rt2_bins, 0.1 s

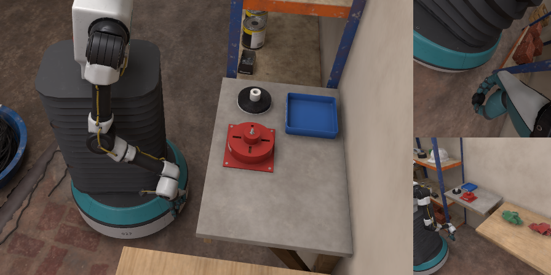R 231 -293 324, 13 -35 -93, 9 94 -34, 26, tips 15 25 124, 23 63 126, 6 68 125, -10 41 63, -22 40 56. Base. Camera 319 -1198 1884, 3 64 -77, 100 -3 1

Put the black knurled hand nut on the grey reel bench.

0 127 128 136 128 129 128 226 128 128 128 128 128 128 128 128 128 128 128 128 128 128 128 128 128 128
